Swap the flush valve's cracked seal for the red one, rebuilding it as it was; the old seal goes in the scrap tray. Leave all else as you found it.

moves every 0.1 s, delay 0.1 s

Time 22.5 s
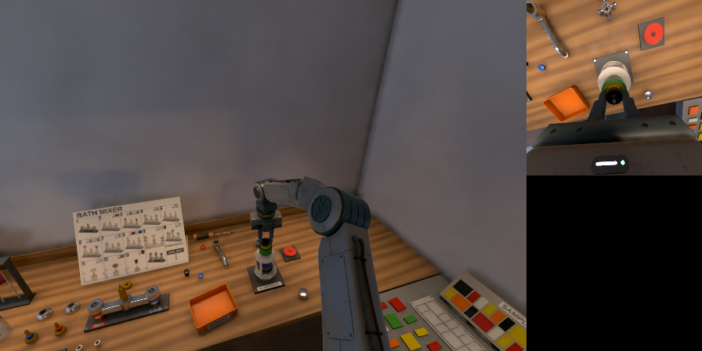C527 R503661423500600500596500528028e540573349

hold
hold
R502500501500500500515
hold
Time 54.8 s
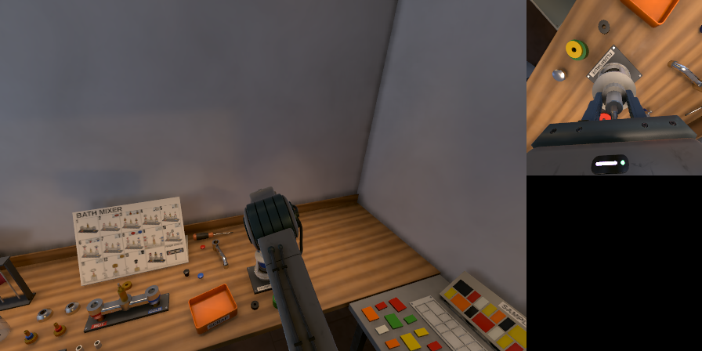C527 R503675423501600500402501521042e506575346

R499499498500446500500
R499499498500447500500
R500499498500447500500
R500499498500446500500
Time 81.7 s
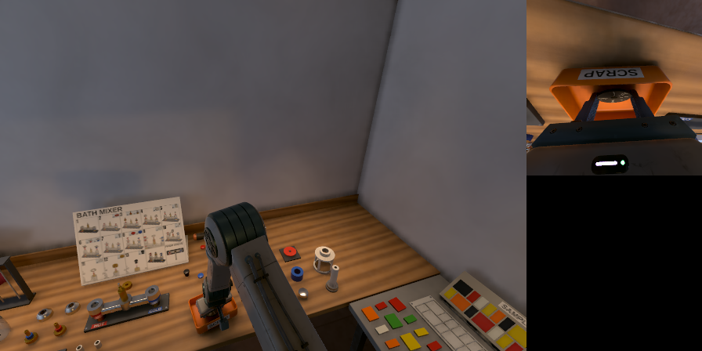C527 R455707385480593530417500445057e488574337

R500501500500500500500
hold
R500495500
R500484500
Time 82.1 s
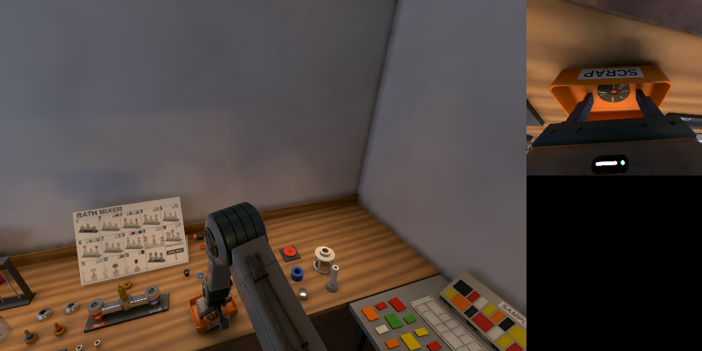C527 R455707385480593530417500445077e488573336

R502472500
R504462500500501500500
R514459502501503500500
R527460505501505501500
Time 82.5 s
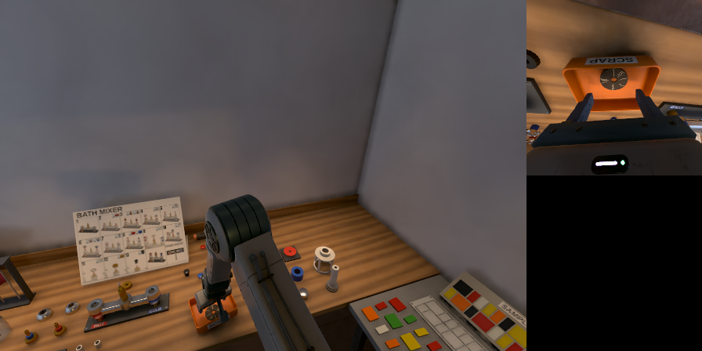C527 R458692386481593531416500446077e492562329

R538464507502507501518
R545468510503509502500
R547474511504510502500
R550478514504511502500
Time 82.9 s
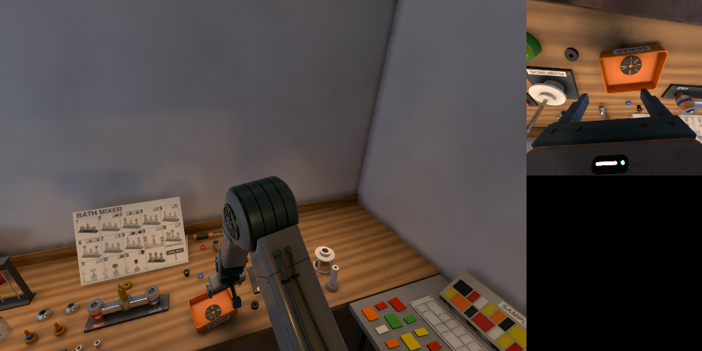C527 R473678389482592536410500456095e506551324

R551482517504511502500
R551486520505512502500
R551491523505512501500
R550495526505512501500
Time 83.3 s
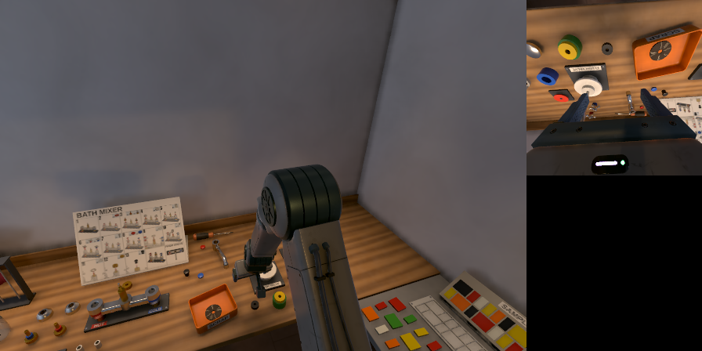C527 R495671396486588545404499472095e518547324

R549500530505511501500
R547506534505510501500
R542512536505510500500
R537516539506509500500
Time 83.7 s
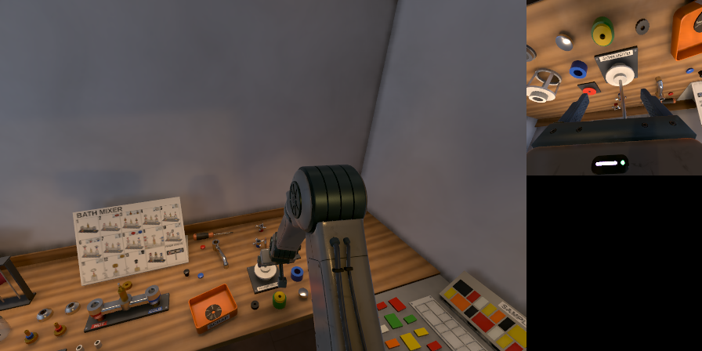C527 R517672412494584554401500489095e527551331

R531521540506507500500
R528526542505505500500
R521530543505504500500
R515532543505503500500
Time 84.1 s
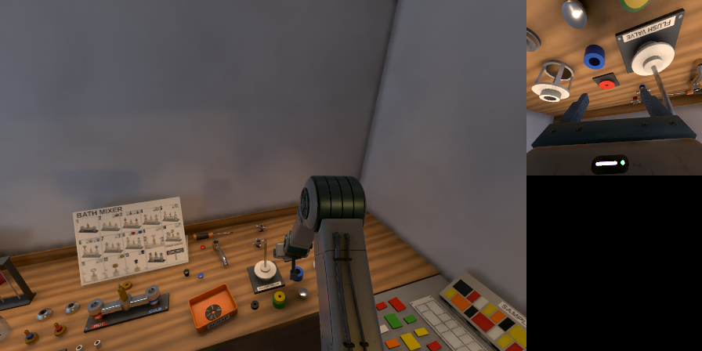C527 R529682430499580560400500498095e533565344

R511533541504502500500
R507534539503501500500
R504530532
R501522523501500500500
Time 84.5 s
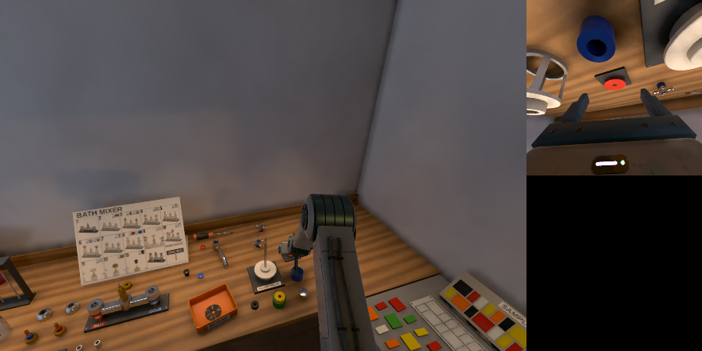C527 R533696446500577563400500500095e535583354

R499513514
R499507507501500500500
R499504503
hold
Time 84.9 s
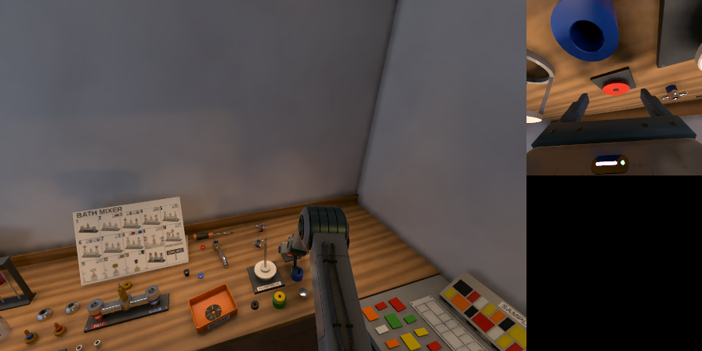C527 R533700451500577564400500500095e535588357

hold
hold
R498505506500500500486
R497510511
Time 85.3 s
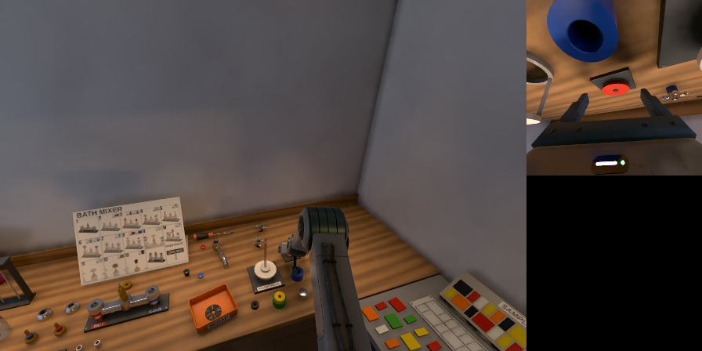C527 R532701453500577564400500500081e534589357

R497514514
R499513513
R501509509
R501505505
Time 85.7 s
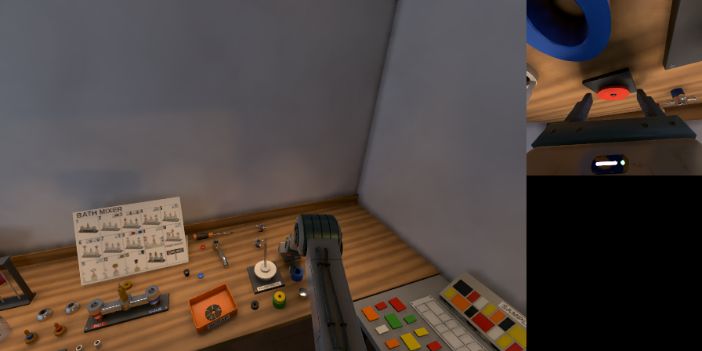C527 R532705457500577564400500500081e533596360

R500503502
hold
R500501500
R500501500500499500463
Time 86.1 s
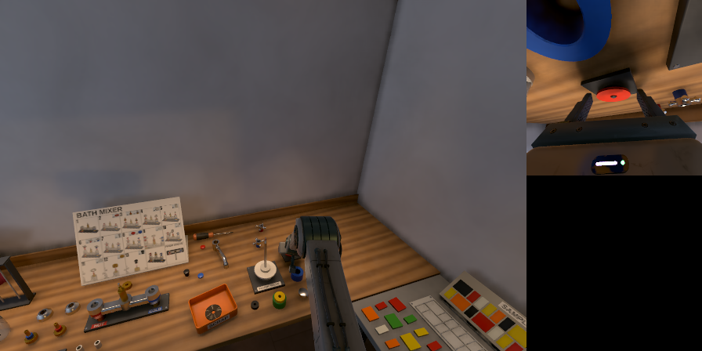C527 R532706458500577564400500500081e533597360

hold
R501501500500500500500
hold
hold
hold
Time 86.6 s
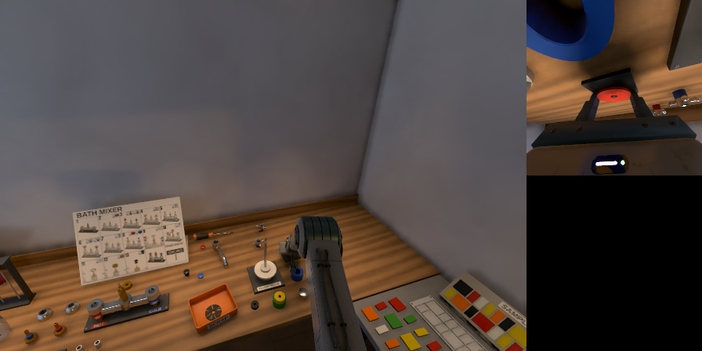C527 R532706458500577564400500500056e534597360

R500495500
R500487499
R499477498
R497469497
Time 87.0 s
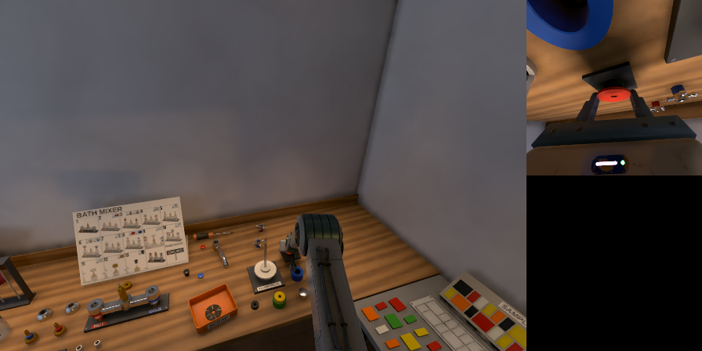C527 R532700457500577564400500500056e533593358

R494460494500499500500
R490455490500498500500
R487454486500498500500
R484455483500498500500
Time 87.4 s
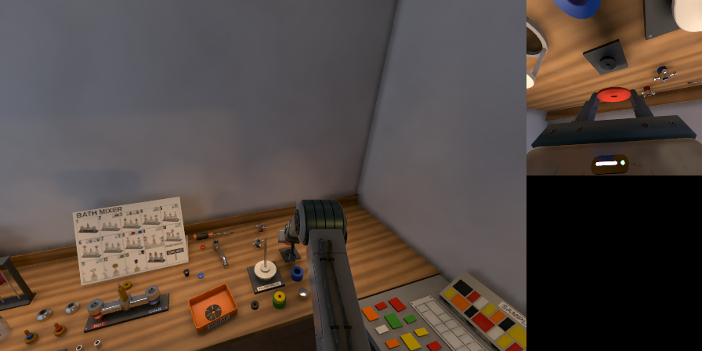C527 R527679452498576564400500497056e531577352

R481458480500497500500
R479460478499496500500
R477463475499496500500
R475465473500496500500
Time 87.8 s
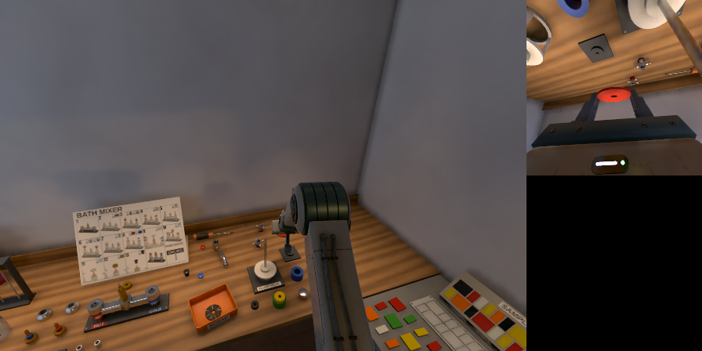C527 R519663443495577564400500492056e527561340

R473468471500495500500
R472472470500494500500
R473481470500495500500
R475489473499495500500
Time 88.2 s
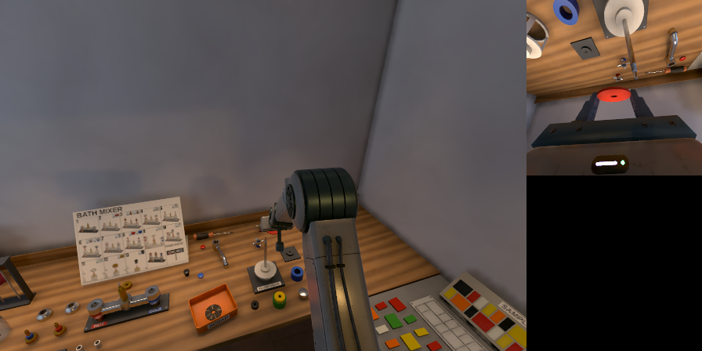C527 R506651429490576564401500484056e523549328

R482500482499496500500
R491508491
R497510497
R499508499
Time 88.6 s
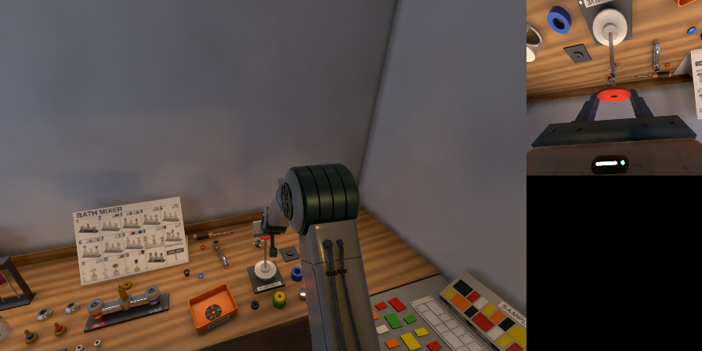C527 R503653425488577563402500481056e522548325

hold
hold
hold
R500504499
R500508499
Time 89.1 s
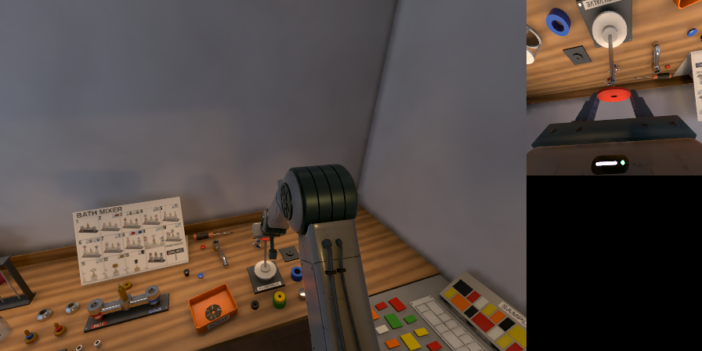C527 R503653425488577563402500481056e522548326

R501511499
R501513499
R500514500
R500514500
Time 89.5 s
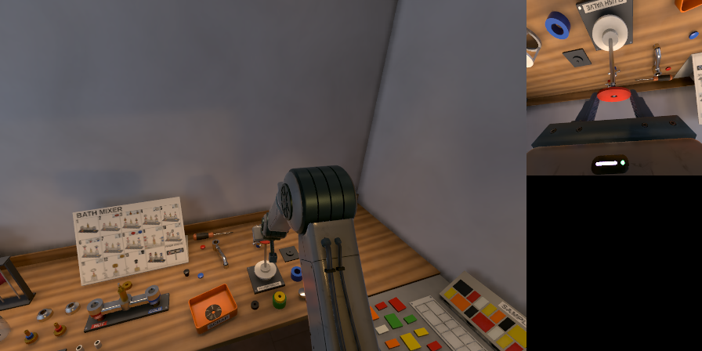C527 R503658425488577563402500481056e522550329

R500513500
R500512500
R500510500
R500510499
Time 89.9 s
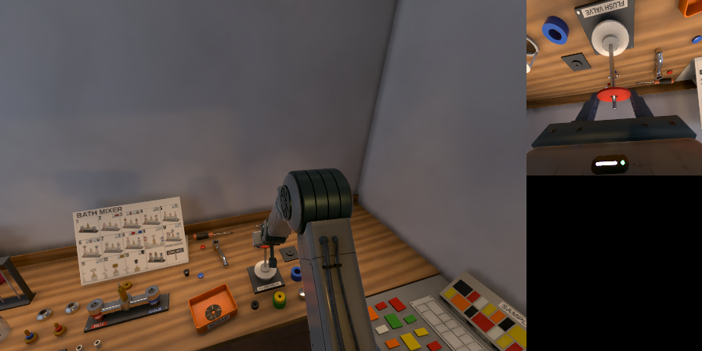C527 R503662425488577563402500481056e522552331

R500512499
R500513499
hold
hold
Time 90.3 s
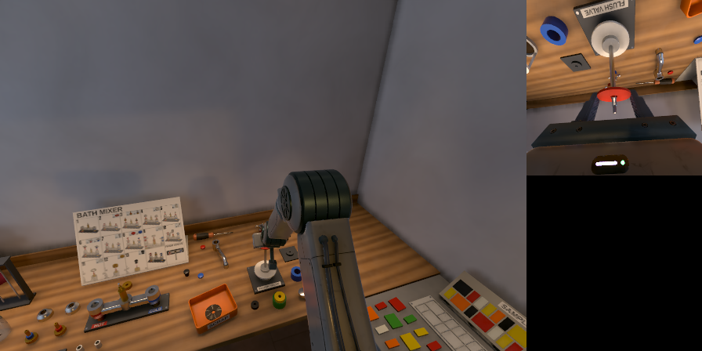C527 R503664425488576564402500481056e522553333

hold
R500514500
R500521500e505510511
R500526500e505512513
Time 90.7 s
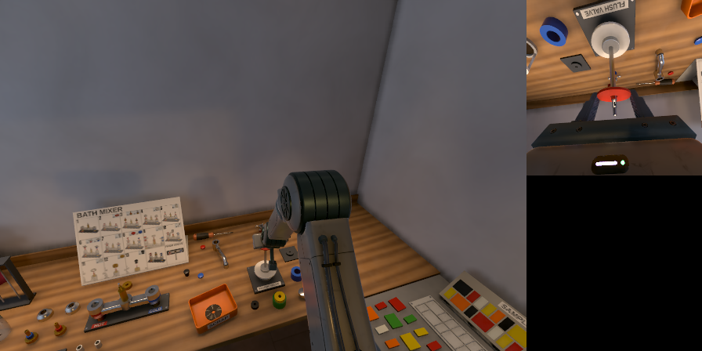C527 R503666425488576564402500481056e523555335

R500528499499500500500
R500529499
R500530499
R500530499
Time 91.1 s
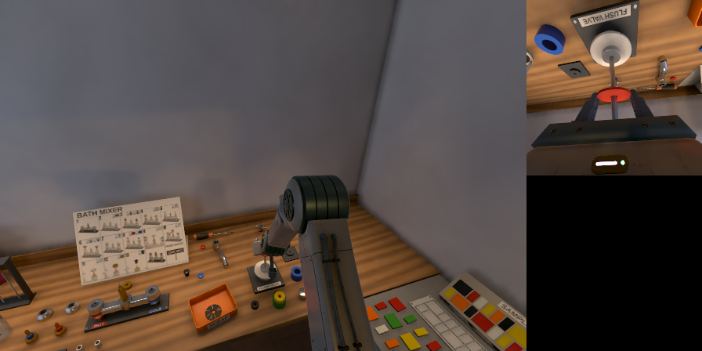C527 R503676425488576564402500481056e524560340

R500529499
R500529499
R500529499
R500529499
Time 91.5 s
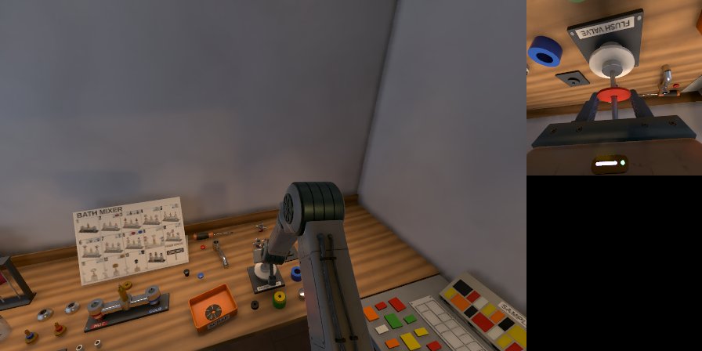C527 R503684425488576564402500481056e524566345

R500528499
R500526499
R500523499
R500518499
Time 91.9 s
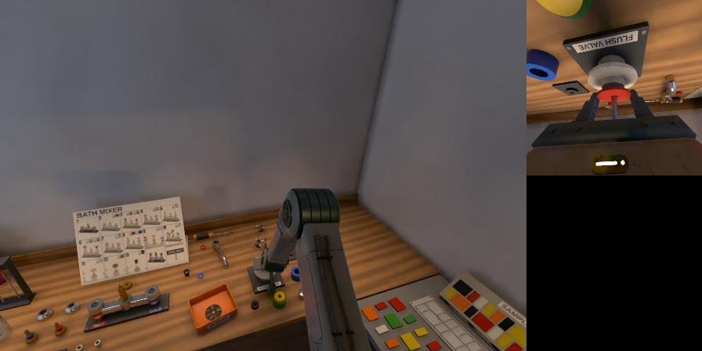C527 R503692425488576564402500481056e525572349

R500513499
hold
R500511500
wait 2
R500508499
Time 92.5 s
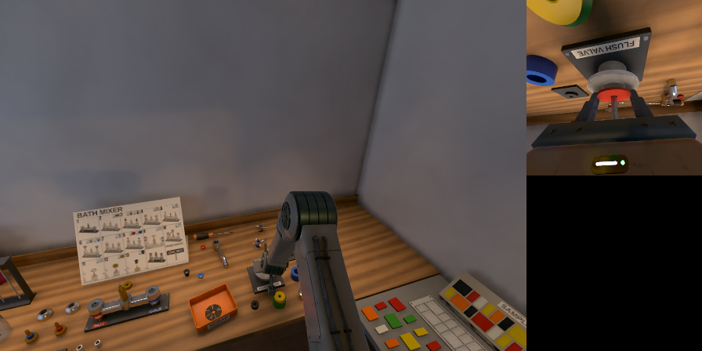C527 R503694426488576564402500481056e524573350

R500506499
R500504499
R500502500499500500521
R500501500
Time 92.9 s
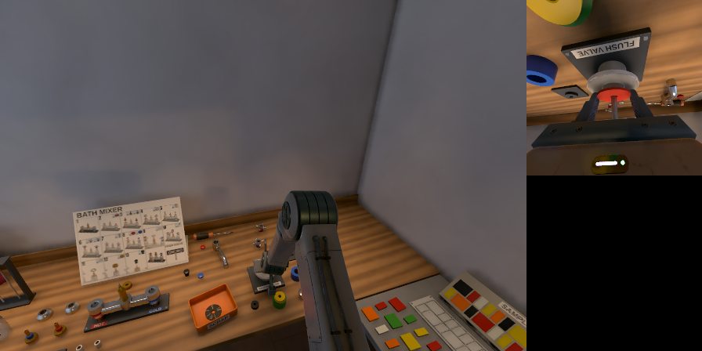C527 R503694425488576564402500481059e524573349

R500500500
hold
R501500499
R502494493
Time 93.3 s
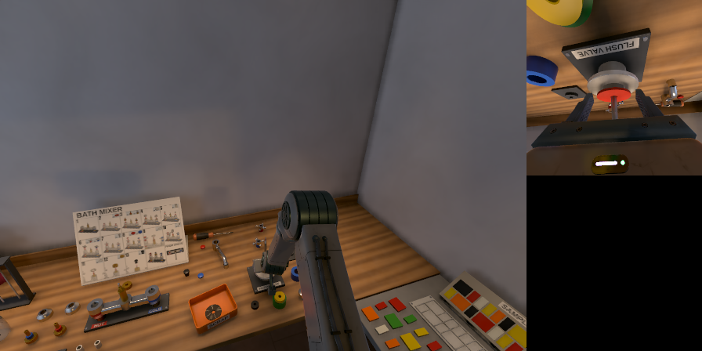C527 R503694425488576563402500481077e524572348

R506488484
R517486476500502500500
R530488472501505500509
R540494472502507501500
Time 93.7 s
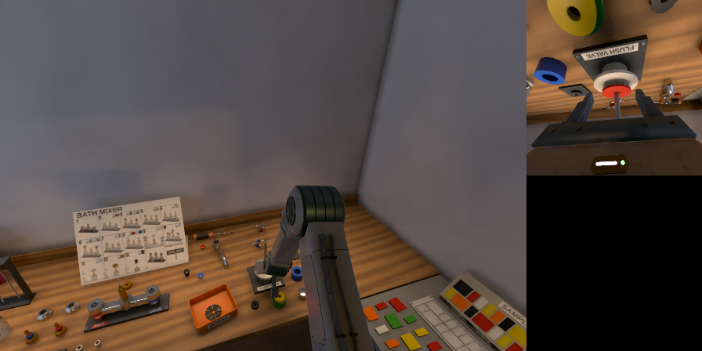C527 R508689417489576564401500483077e529564343

R545500474503508501500
R549505477503509500500
R550507480503510500500
R551509482503511500500
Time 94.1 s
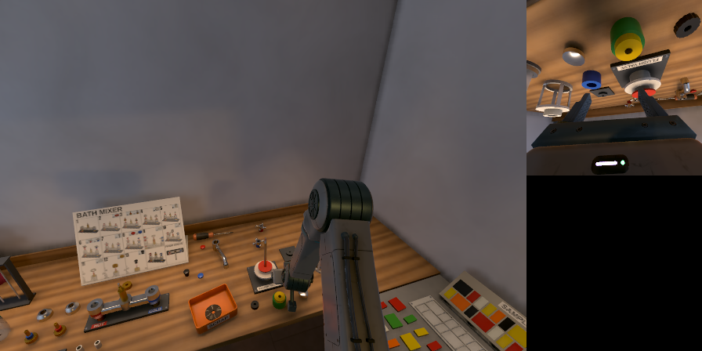C527 R528688406497573568400500496086e540562341

R551511483503511500500
R551513485503511499500
R551514486503511499500
R549515490503511499500
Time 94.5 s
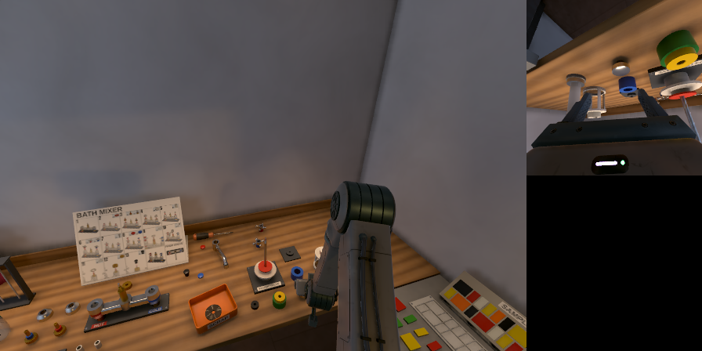C527 R552693398510570571401500514086e551566343

R544515493502510500500
R531513499501507500500
R519510503
R509506505500502500500
